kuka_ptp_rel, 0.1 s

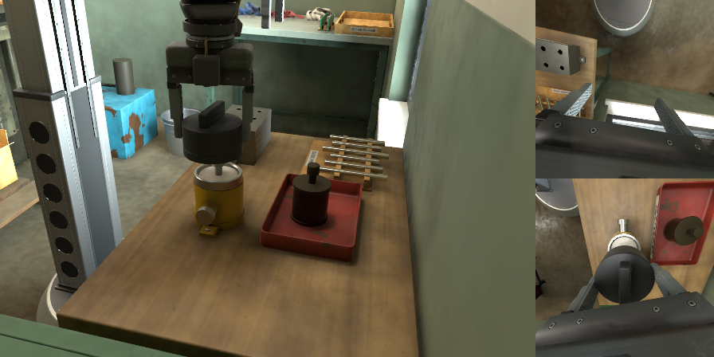R joints 101 51 -124 97 -64 3 -149, 504 -425 163, 0 0 -100, 97 23 0, 87. L joints 104 17 -108 117 -72 5 -171, 442 118 242, 0 0 -100, 0 100 0, 110. Torso joints 883. Camera 738 -982 403, -23 85 -47, 96 27 4

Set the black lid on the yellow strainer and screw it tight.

R: PTP_REL {A1 -1.17, A2 -1.00, A3 -0.17, A4 -0.91, A5 0.47, A6 -0.26, A7 -0.32}
R: GRIP(71.9)
